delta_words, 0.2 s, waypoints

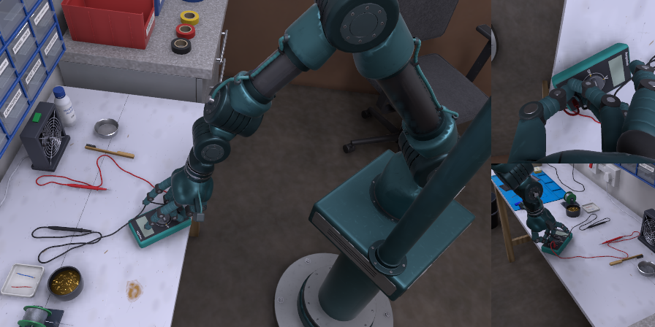R -77 850 526, -26 96 -11, -94 -28 -18, 0, tips 0 -8 143, 35 78 145, 12 0 143, -12 10 146, -35 78 145. Camera 1654, 7 77 63, 100 -9 0

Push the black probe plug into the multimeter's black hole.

R right 1 down 1 away 4 tipnear 7 tipleft 3t500517491i500501500m500492496r500483492l500500500
